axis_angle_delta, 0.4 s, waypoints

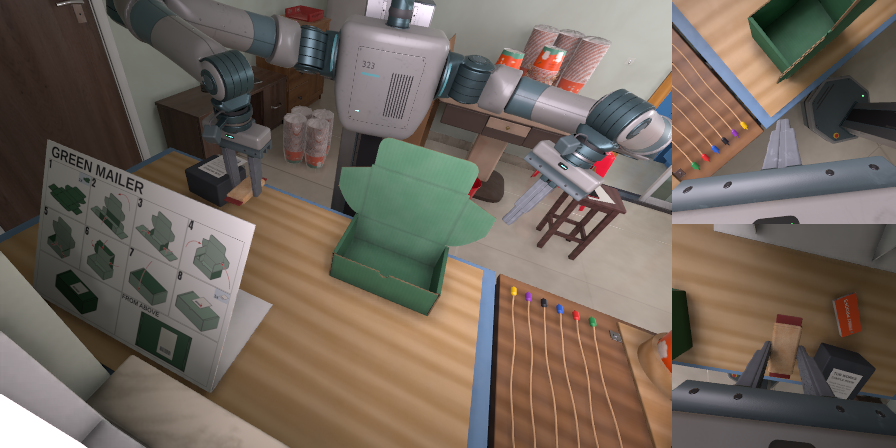R 500 -282 136, -13 2 -99, -21 -98 1, 45. L 478 329 174, 0 -24 -97, -72 -68 17, 0. Base. Camera 1070 -40 585, -74 -3 -67, -15 98 13

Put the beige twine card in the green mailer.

right position: 6.1 16.5 -0.1; rotation: 0.32 -0.24 -0.92 0.9; gripper: 4.3
left position: 0.0 0.0 0.0; rotation: -0.71 -0.70 0.03 0.1
base: 0.0 0.0 0.0
